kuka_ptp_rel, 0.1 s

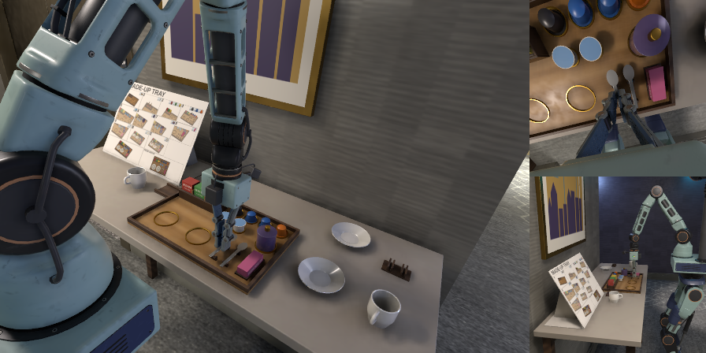R joints 16 30 19 132 -26 23 -155, 372 4 45, -3 -1 -100, 0 -100 1, 7. Torso joints 411. Base. Camera -70 -339 521, 77 43 -46, 53 -84 10

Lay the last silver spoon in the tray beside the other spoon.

PTP_REL {A1 -0.33, A2 0.56, A3 -0.44, A4 -0.08, A5 -0.43, A6 -0.51, A7 0.34}
GRIP(4.7)
